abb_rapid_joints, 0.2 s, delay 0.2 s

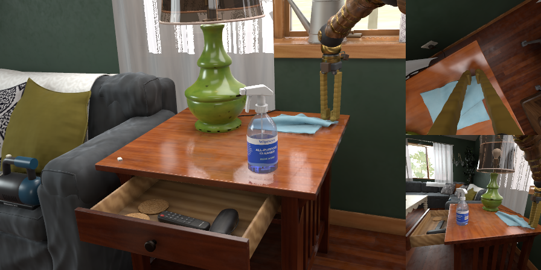R joints -27 67 48 -1 64 48, 1080 536 654, 2 -1 -100, -36 -93 0, 14. Camera -645 274 1188, 85 41 -33, 41 -91 -7
MoveAbsJ [-27.1,67.3,47.8,-1.2,64.2,48.5], vmax, fine, tool0;
g_MoveTo 14.3;

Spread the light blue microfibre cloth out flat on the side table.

MoveAbsJ [-26.9,72.5,36.1,-2.8,67.3,38.2], vmax, fine, tool0;
g_MoveTo 14.4;
